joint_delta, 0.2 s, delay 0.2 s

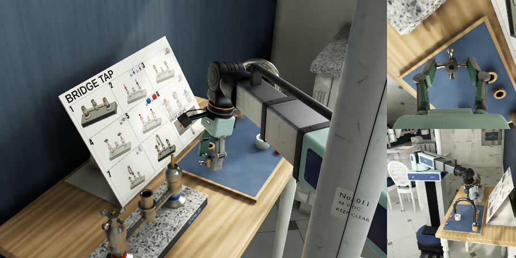R joints -53 86 100 101 10 -87 85, 414 547 59, -15 9 -99, 54 84 0, 58. Torso joints 692. Camera -357 144 724, 72 42 -55, 51 -86 0

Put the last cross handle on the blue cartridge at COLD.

R449576477477482470801490
